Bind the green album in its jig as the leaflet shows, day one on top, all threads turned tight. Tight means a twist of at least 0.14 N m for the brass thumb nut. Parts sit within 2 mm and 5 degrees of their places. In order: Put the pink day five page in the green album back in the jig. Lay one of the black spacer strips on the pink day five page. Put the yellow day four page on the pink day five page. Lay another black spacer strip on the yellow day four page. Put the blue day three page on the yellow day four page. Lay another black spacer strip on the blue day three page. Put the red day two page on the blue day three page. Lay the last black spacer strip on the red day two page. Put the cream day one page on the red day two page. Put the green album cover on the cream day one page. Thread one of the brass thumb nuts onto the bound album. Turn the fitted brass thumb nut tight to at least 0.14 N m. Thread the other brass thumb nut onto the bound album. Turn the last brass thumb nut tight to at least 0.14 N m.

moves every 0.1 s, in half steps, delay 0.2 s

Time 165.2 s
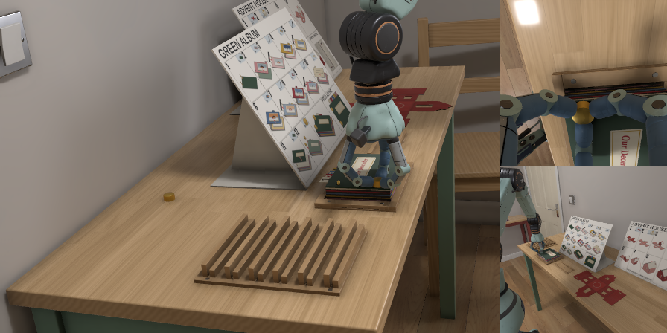C521 R543618523500600500453500588015t500484631i513507631m486508631e595494556

R503500499499620502500
R500498500500612500500t500508495i488494492m512491491
R500498500500576500500t500503498i496498497m504497497
R501498498500538500500t500499500i501500500m499501500
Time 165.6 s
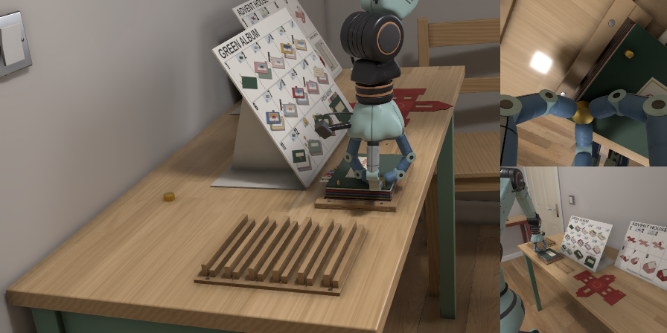C521 R543619523500600500540500592015t500484631i513507631m486508631e595494556

Rt500497500i502501500m497502500
R500500500500504500500t500496500i503502500m496502500
hold
hold
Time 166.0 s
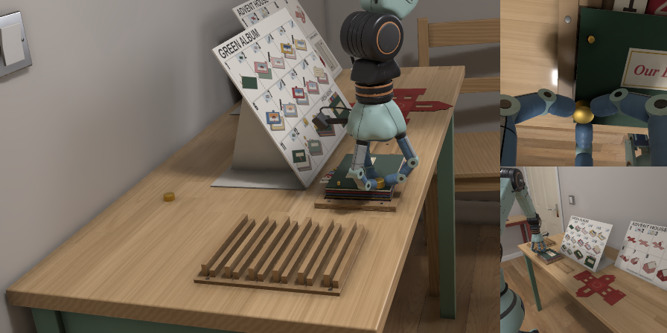C521 R543618523500600500571500570019t500482632i515508632m485509632e595494556

R500500500500450500500i502501500
R500500500500400500500t500499501i502501501
R500500500500382500500m499501501
R500500500502380501500i501501501
